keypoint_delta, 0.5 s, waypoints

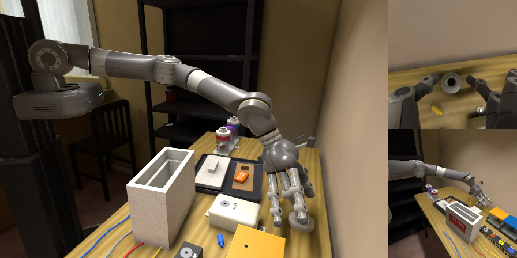R 298 394 503, 46 80 -38, -61 -2 -79, 63, tips 0 -44 176, 30 123 159, 0 42 178, -30 125 157. Base. Camera 478, 0 35 94, 100 1 0

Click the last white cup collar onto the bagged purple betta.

R497541502491498485510498510t500508500i500502498m500490500r500500500 B500500500
